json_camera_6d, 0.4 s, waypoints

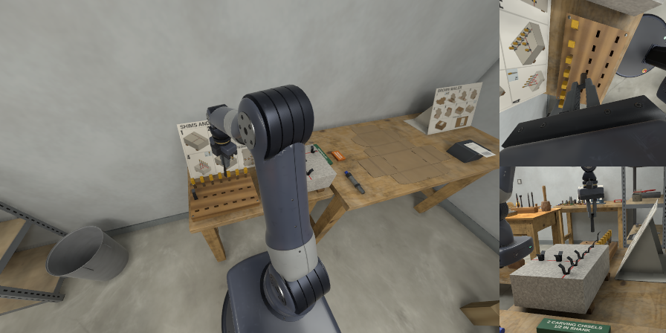R -104 -15 717, -1 68 74, 73 51 -46, 14. Base. Camera 699, 0 -68 -74
{"arm": {"position": [-0.104, -0.015, 0.717], "rotation": [0.689, -0.528, 0.497, 0.725, 0.513, -0.460], "gripper": 0.014}, "base": [0.000, 0.000, 0.000]}

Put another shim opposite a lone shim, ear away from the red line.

{"arm": {"position": [-0.006, -0.061, 0.731], "rotation": [1.000, 0.014, -0.003, -0.012, 0.739, -0.674], "gripper": 0.000}, "base": [0.000, 0.000, 0.000]}
